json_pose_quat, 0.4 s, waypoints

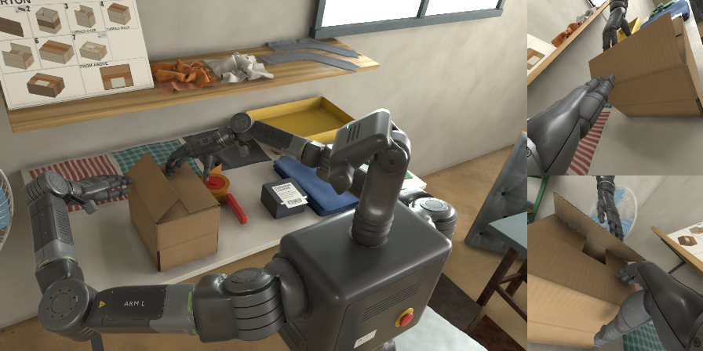R 633 73 984, 8 35 -93, 20 91 36, 96, tips 15 -12 123, 21 106 124, 4 108 125, -12 107 122, -28 104 102. L 574 338 984, 13 -19 -97, -54 81 -23, 29, tips 55 -104 74, 27 -143 97, 4 -153 102, -18 -145 98, -40 -123 85. Base. Camera -358 508 1805, 65 -47 -60, -52 -85 10
{"right": {"position": [0.633, 0.073, 0.984], "rotation": [0.022, 0.106, 0.978, 0.179], "gripper": 0.096, "thumb": [0.015, -0.012, 0.123], "index": [0.021, 0.106, 0.124], "middle": [0.004, 0.108, 0.125], "ring": [-0.012, 0.107, 0.122], "little": [-0.028, 0.104, 0.102]}, "left": {"position": [0.574, 0.338, 0.984], "rotation": [0.034, -0.289, 0.950, -0.110], "gripper": 0.029, "thumb": [0.055, -0.104, 0.074], "index": [0.027, -0.143, 0.097], "middle": [0.004, -0.153, 0.102], "ring": [-0.018, -0.145, 0.098], "little": [-0.040, -0.123, 0.085]}, "base": [0.000, 0.000, 0.000]}

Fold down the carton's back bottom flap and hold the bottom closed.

{"right": {"position": [0.633, 0.073, 0.982], "rotation": [0.020, 0.105, 0.979, 0.174], "middle": [0.005, 0.103, 0.126], "ring": [-0.012, 0.107, 0.121]}, "left": {"position": [0.548, 0.295, 1.014], "rotation": [0.046, -0.288, 0.943, -0.159], "thumb": [0.056, -0.104, 0.074], "index": [0.029, -0.143, 0.097], "ring": [-0.017, -0.145, 0.098]}}
